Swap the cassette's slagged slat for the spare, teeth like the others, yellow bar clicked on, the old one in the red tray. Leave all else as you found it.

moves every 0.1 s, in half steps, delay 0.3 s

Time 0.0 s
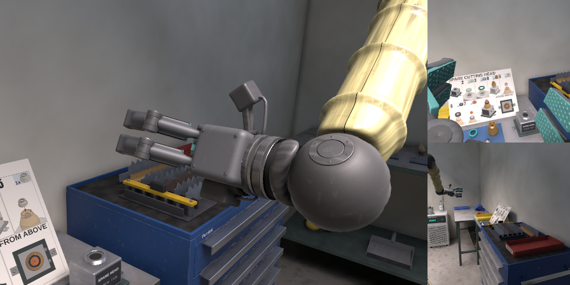C514 R487531364423507564561539569112e594468411

hold
B505500503
B517500509
B532500517
B545501523
R493504501 B552501527
B551501526
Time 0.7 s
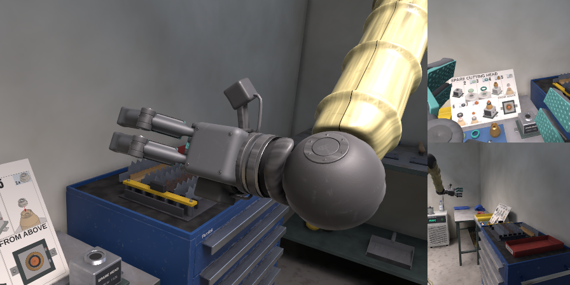C514 R483531364422507562560539570112e591468412

B545501524
B534501518
R504498499 B519500509
hold
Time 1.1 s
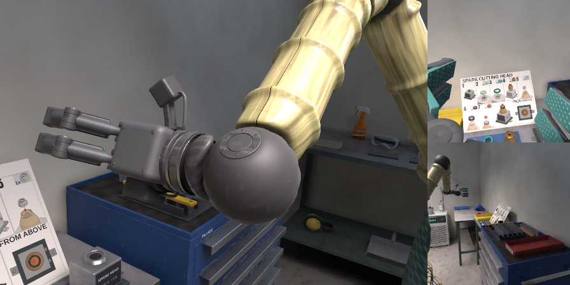C514 R462532361418507556554539574112e568469417

hold
hold
hold
hold
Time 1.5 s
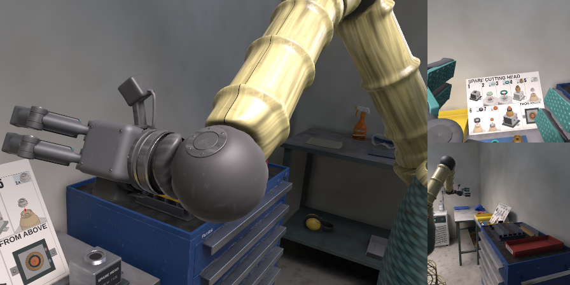C514 R457531359416507554552539576112e557469419

hold
hold
hold
R500502503
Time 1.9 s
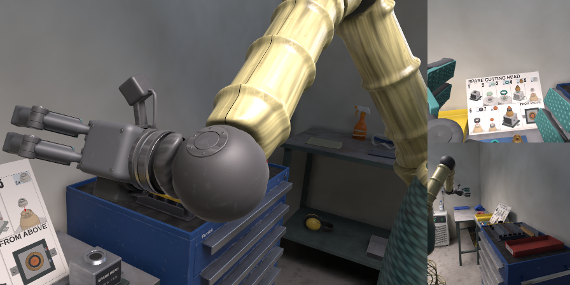C514 R456531360416507554552539576112e557468419

R504504515500500497500
R505510532501498494500
R508520561500498490500
R512528582500498487500
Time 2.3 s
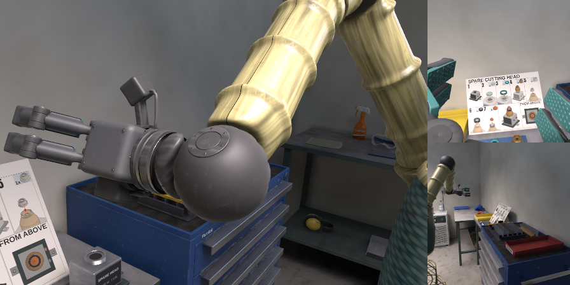C514 R457532360416507554552539576112e557468419

R514530594499496486500
R515532596500496484500
R515534596500496484500e525498588
R514534597500498484460
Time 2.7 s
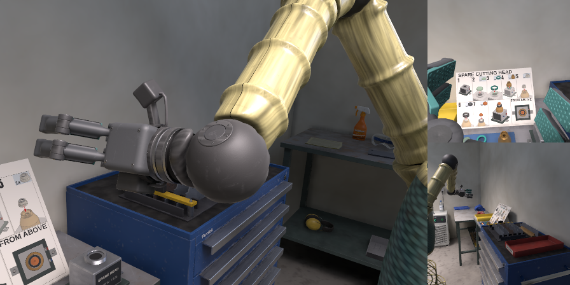C514 R459537374416514552554534577112e559468431

R515532596500498484460
R514534597499498483460
R514534597499496483460
R515534596500496484473
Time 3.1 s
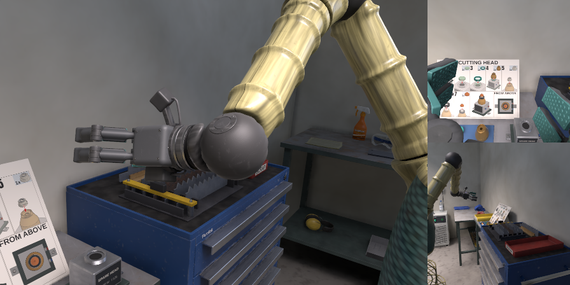C514 R462544395417523550555528579100e564467451

R515534596500498484500
R515534596500498484500
R514532597500496484500
R515532596500496484500e550522578
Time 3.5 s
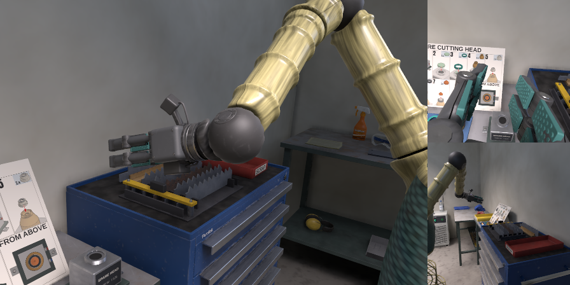C514 R465552417418533547555521580044e571471472

R515532596500498484500
R514532594502498483500
R514532597501496482500
R515532598499496483500
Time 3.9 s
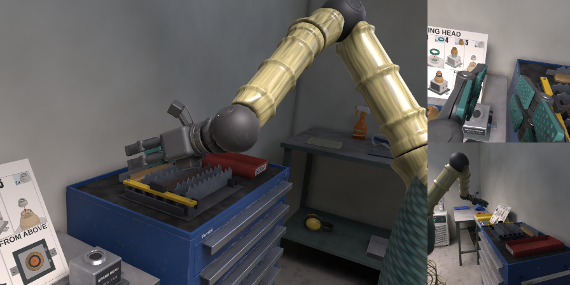C514 R469559438422543545555515582044e580476490

R515532596500498484500
R514532594500498484500
R513532592500496484500
R515530588500496487500
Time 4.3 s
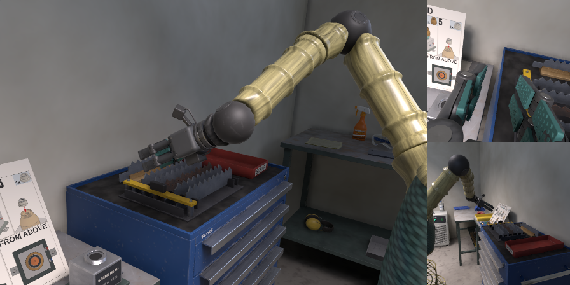C514 R472567460426552543554508584044e592483507

R513524567500498490500
R507514541501500492500
R501504514
R500500503
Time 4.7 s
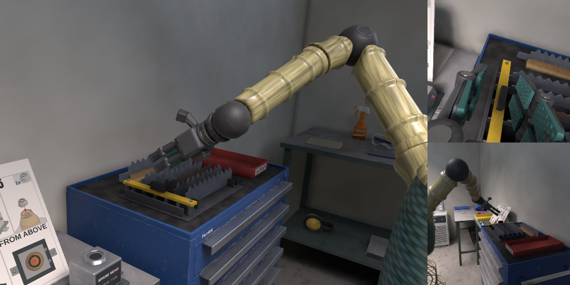C514 R475574480431560541552502585044e603490519

hold
hold
R493512503500500500478
R485524507
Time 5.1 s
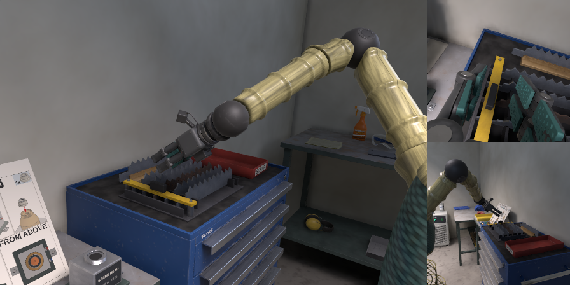C514 R476575483433562541552500585044e606492521

R474540516
R468550518
R473548514
R480538511
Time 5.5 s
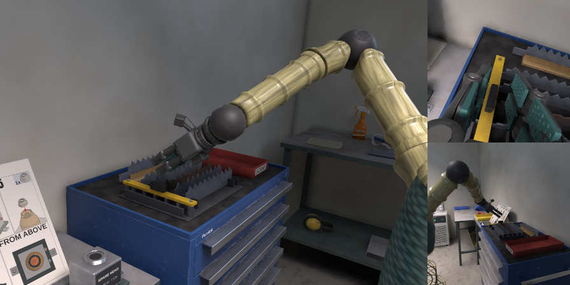C514 R473579484433562541552500585022e604493522

R489528506
R493524503
hold
R500504500
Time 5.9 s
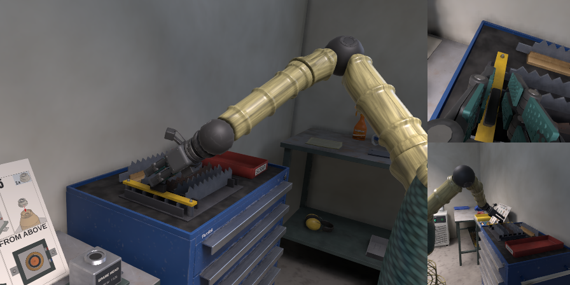C514 R468589488433562541552500585022e597498523

hold
R500500500500500500478
hold
hold
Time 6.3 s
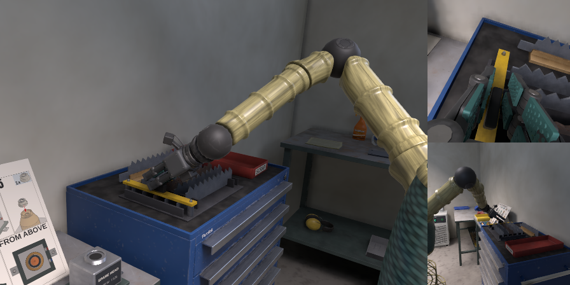C514 R467591488433562541552500585022e595500524

hold
hold
hold
R500488500
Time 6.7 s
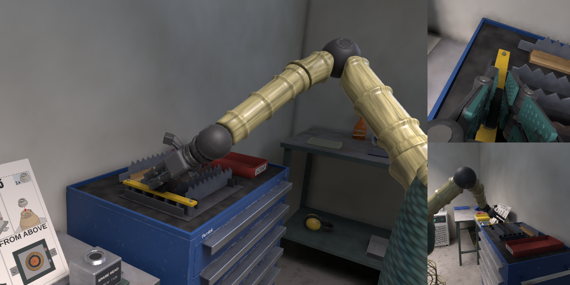C514 R467591488433562541552500585013e595500524

R500476500
R499456496
R494452487
R477468462
R464494439501500502500
R466532445
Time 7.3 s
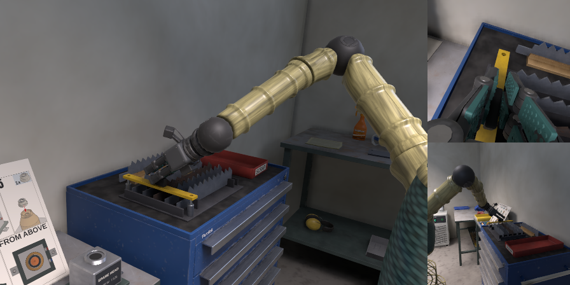C514 R467585488433562541552500585013e597498523

R480562465
R493572488
R499566498
R500546497
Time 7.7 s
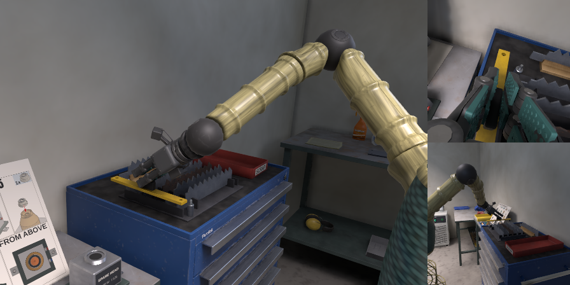C514 R460587477433561542553500585013e587495516

R500526497
R502510499
hold
hold
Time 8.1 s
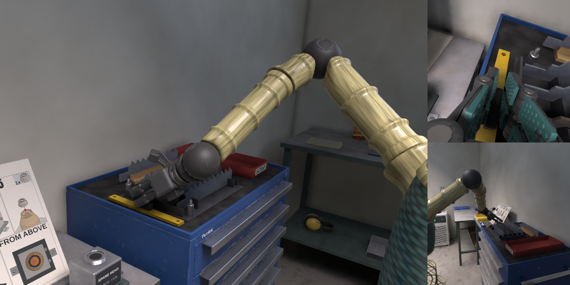C514 R460600477432561541552500585013e579501517

hold
R500502500500500500511
hold
hold
hold
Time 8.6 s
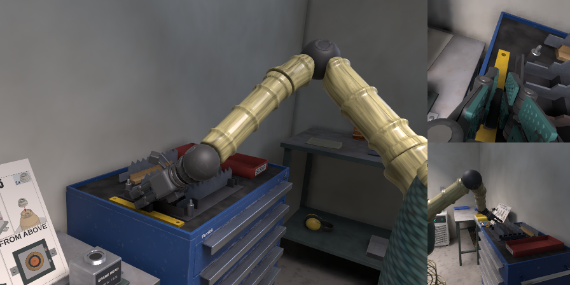C514 R460601477432561541552500585013e578502517

R500490497
R500474497500496500500
R500450500500492500500
R503422503500486500500
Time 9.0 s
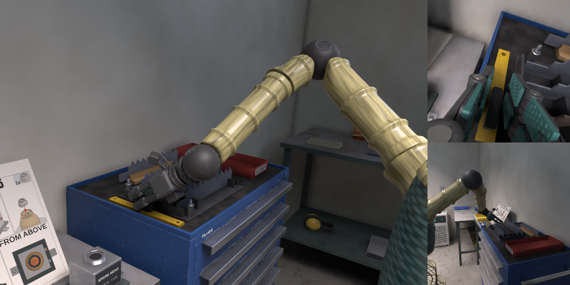C514 R460601477433561541552500585024e578502517

R508418509500478500500
R516440520500468500500
R521468529502464499495
R523488535502462499500
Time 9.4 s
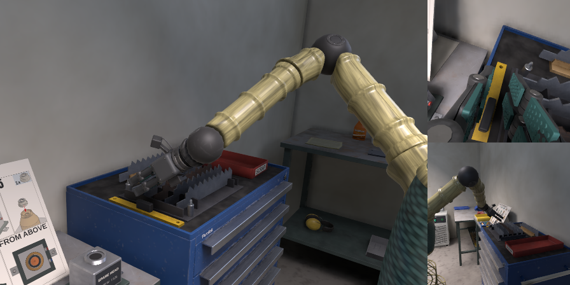C514 R460588477429561536545500589024e586498518

R523498535499462498500
R525500534499462498500e575514527
R525500534500462497500
R525502534500462497500e554474490
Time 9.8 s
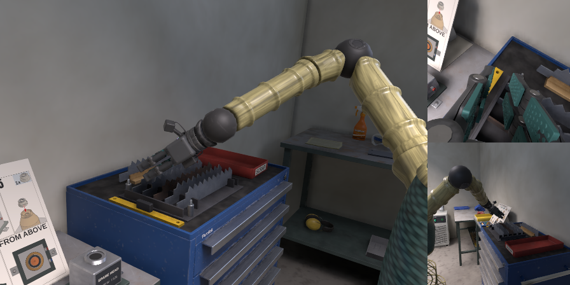C514 R465582483423562516519499598024e604500527

R522500531502466499500
R516496526502474499500e530492496
R512498521502478499500
R513502523500478500500
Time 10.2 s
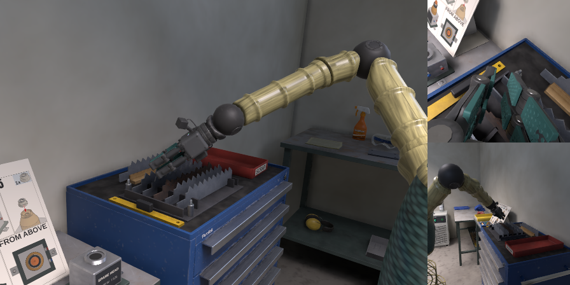C514 R470583491422562493491500600019e619499529

R518502526500474500500
R523500528502470499500
R524500530502466499500
R523500532502462499500
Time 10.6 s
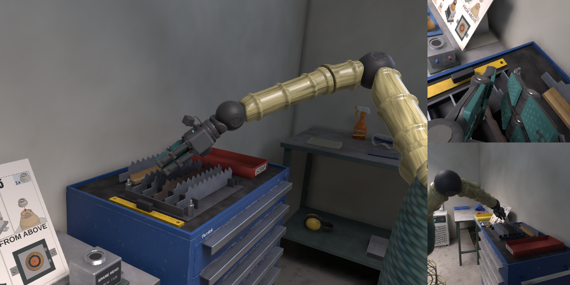C514 R474582496425562480474499596019e627507535

R525500534500460500500
R525500534500462500500
R526498533500462500500
R525498531502462499500
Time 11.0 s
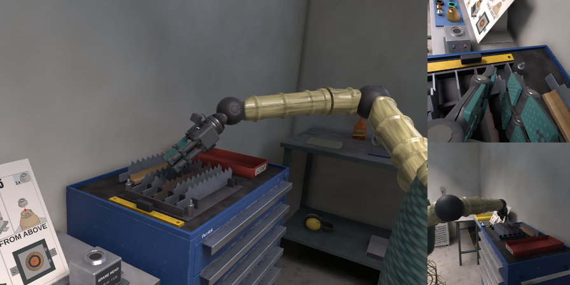C514 R479582503433564461449499586019e635533547

R524502532502462499500
R522502534502464499500
R518500526500470497500
R513500516502480499500
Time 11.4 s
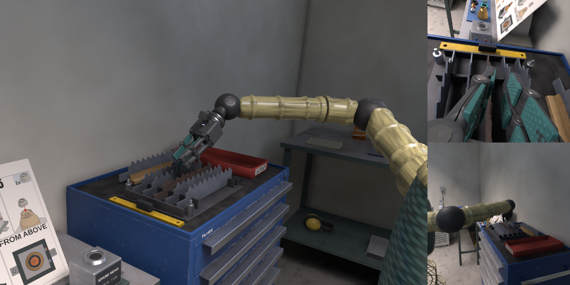C514 R485582511447564444427499569019e636544550

R507500505502488499500
hold
R499498498500500500500
R499500498
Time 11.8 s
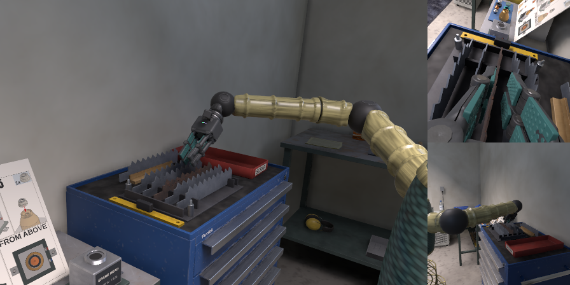C514 R489582517459564435415500553019e633546551

hold
R496508495
R494518492
R491534489
R492546486500500497500
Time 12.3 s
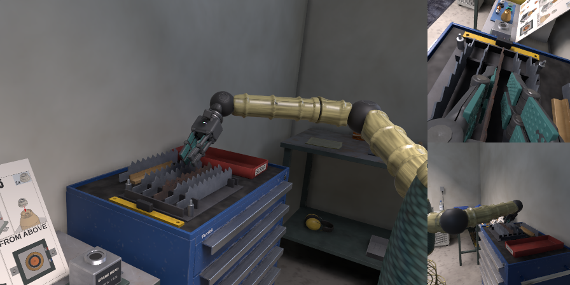C514 R489582517460564435415500552019e632546551

R493550488
R494546492
R499540496
R500530497
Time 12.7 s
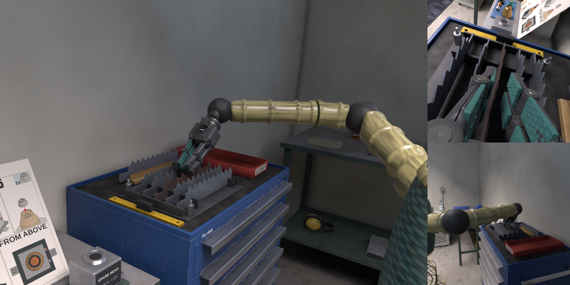C514 R487589515460564435415501552019e630548551

R499518498
hold
hold
R502498499500500500481
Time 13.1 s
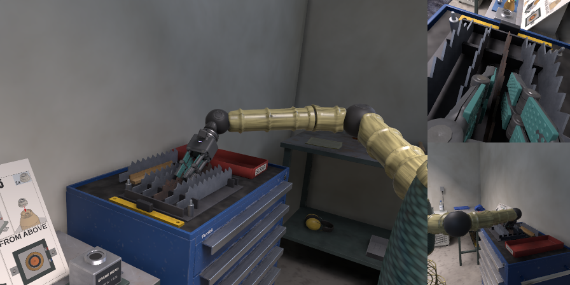C514 R487598514460564435415501552019e629550552

hold
R499500498
hold
hold
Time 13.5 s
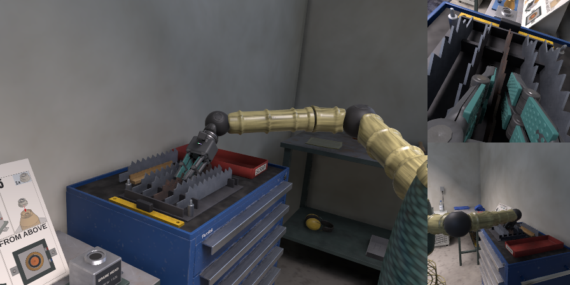C514 R487599514460564435415501552018e629550552

hold
R500490500498500501500
R503480500495500504500
R503468503488502507500
R503456503482502512500
R496452488483500511500
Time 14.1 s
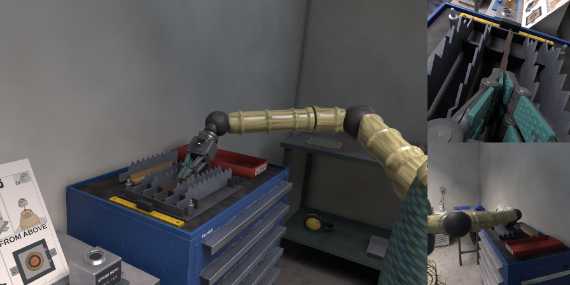C514 R487599514461564434415501552003e629550552

R486446473491500508500
R474456452
R466460435
R466448432509498495500
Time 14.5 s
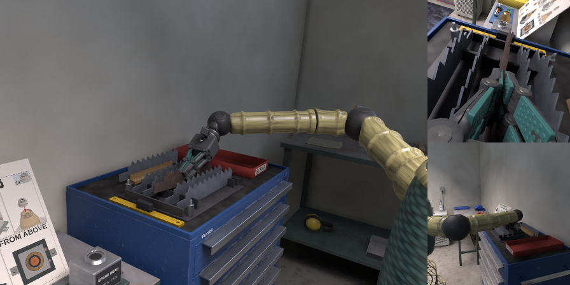C514 R487594515457555429415502553003e631553552

R471430439517498492500
R476430445520500489500
R479444448517500492500
R484472461
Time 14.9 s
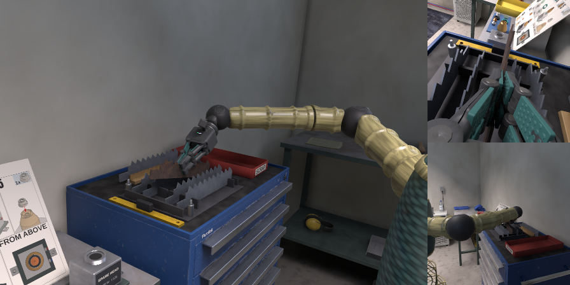C514 R484587511457555428415502553003e626547551

R490500478
R497506497502500499500
hold
hold
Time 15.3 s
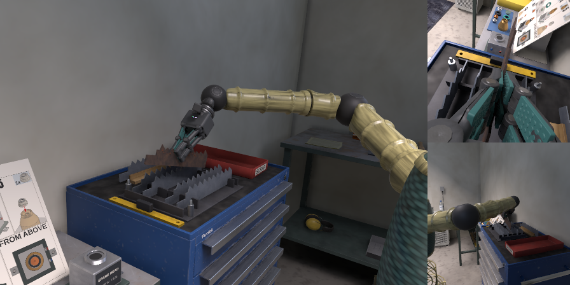C514 R481576504460564434415501553003e618536548

R517506537502500499500
R514510537506500495500
R500504503516500488500
R487494474525500483500
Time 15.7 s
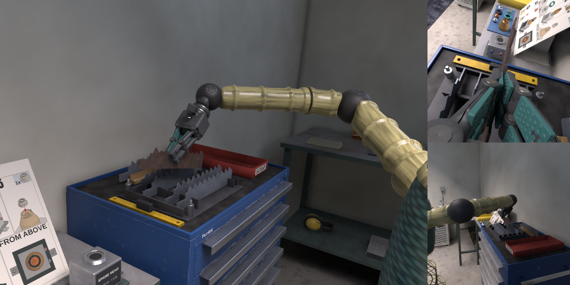C514 R478576499461566436415501553003e621539549

R488490479526508484500
R497492500523516487500
R513494536512526493500
R527496568503534497500
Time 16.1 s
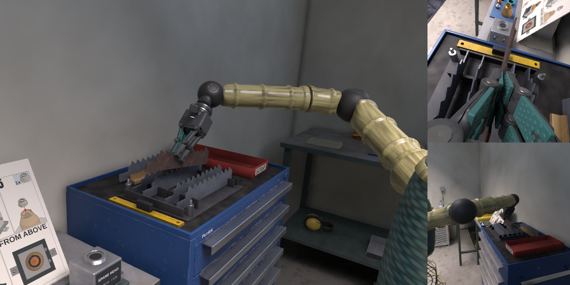C514 R481578506466574442415502553003e618533546

R538500595500536500500
R545504610498536501500
R541508606497536500500
R529498581500536500500
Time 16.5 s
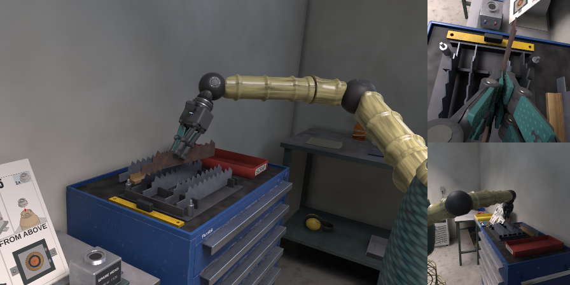C514 R482576510462582457427502568003e624529546

R525492567503536500500
R525492562503536497500
R523492564503536497500
R524494568502536499500
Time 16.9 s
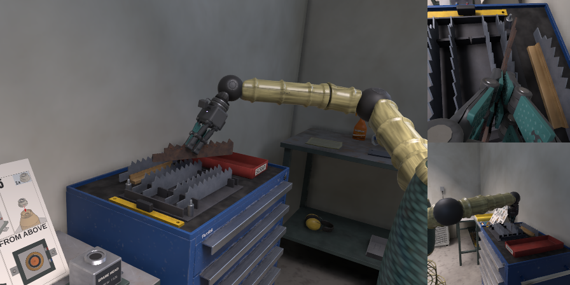C514 R491578535451581468448503586003e638534548

R529496574501538502500
R532496582503538500500
R535502588504536499500
R533506589504536499500
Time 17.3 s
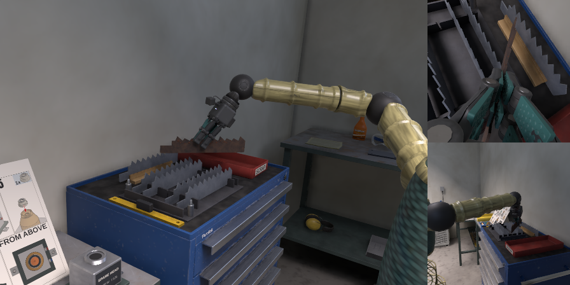C514 R497578550445582483474503596003e647537548

R534510591506536498500
R532510582510536497500
R527506568516534495500
R521504558519532495500
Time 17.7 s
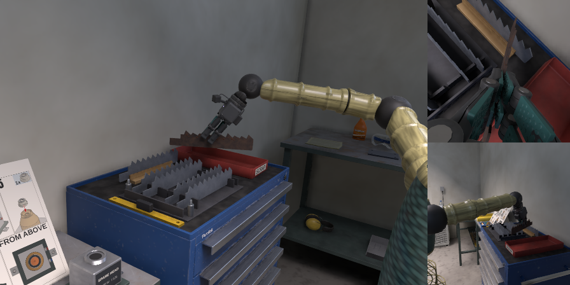C514 R504578568443582501502500600003e655542548

R514506550522530492500
R515510544524528491500
R513510541524526491500
R513510538524524491500
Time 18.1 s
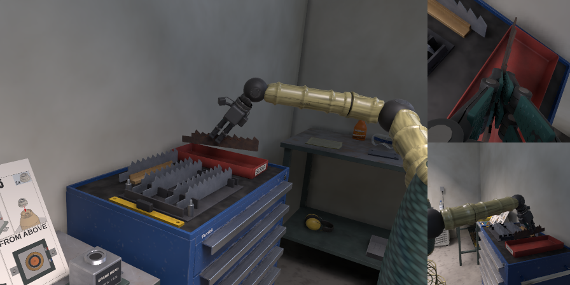C514 R511581586448582523527491596003e658542548

R508506527519518492500
R504502515512512496500
R502498506506506498500
hold
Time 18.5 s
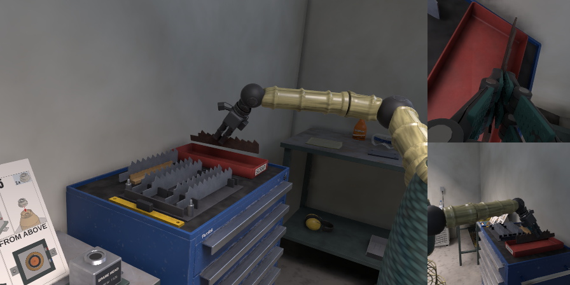C514 R515585598460579546544474586003e655538547

hold
hold
hold
hold
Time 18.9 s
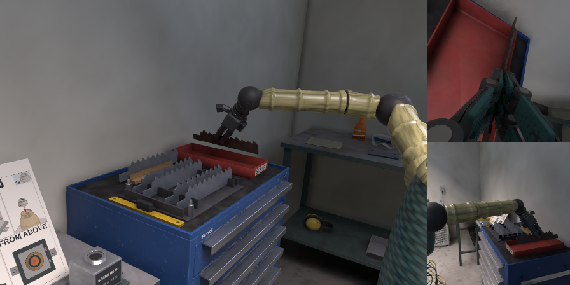C514 R516585599464577552549468581003e654537547

R504502505
R501500502
R502498499
hold
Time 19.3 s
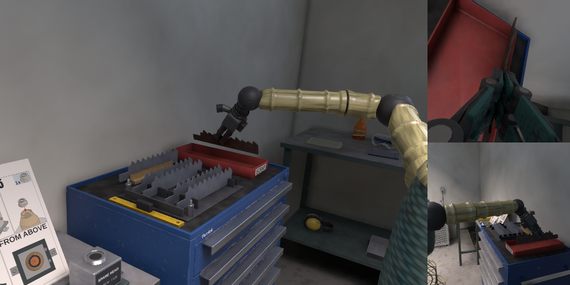C514 R516586600464577552549468581003e655538547

hold
hold
hold
R496502485502500499500
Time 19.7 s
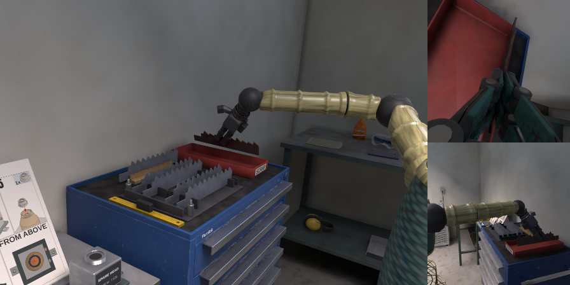C514 R517587601464577552549468581003e655539547

R492512478503500497500
R491532476505498496500
R491546479503498495500
R497546490
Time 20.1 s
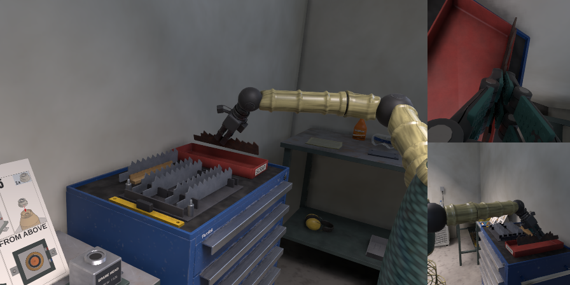C514 R516587600464577552549468581003e654538547

R500538497502500499500
R504530502
R501520502
R500506497
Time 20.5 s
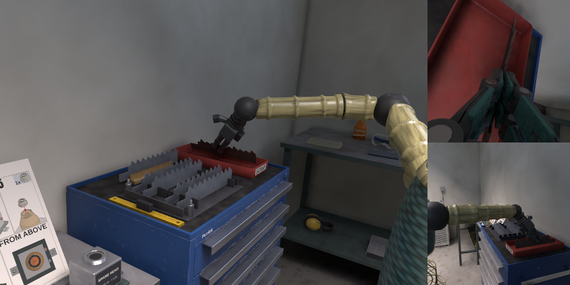C514 R514595596466577554547464581003e652538547

hold
hold
hold
hold
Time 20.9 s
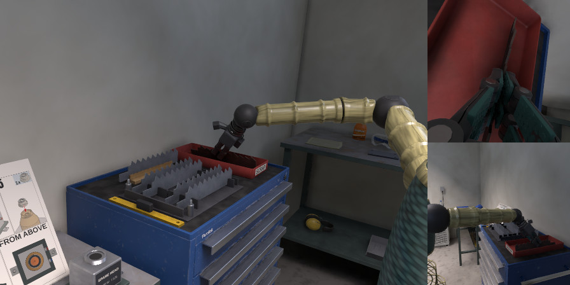C514 R514601597466577554547464581003e652540548

hold
R499496496
R499496496
R498494494
